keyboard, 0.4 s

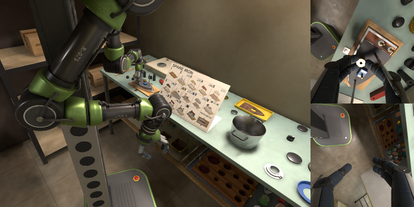R 31 623 513, 29 95 11, 89 -31 33, 49, tips 0 -34 146, 12 32 147, -12 32 147. L -89 704 1285, 0 100 -1, 35 1 93, 12, tips 0 14 145, 12 -14 146, -12 -15 146. Base. Camera 775, 3 59 81, 100 -4 0

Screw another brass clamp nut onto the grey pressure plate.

L> f6 w1 x12
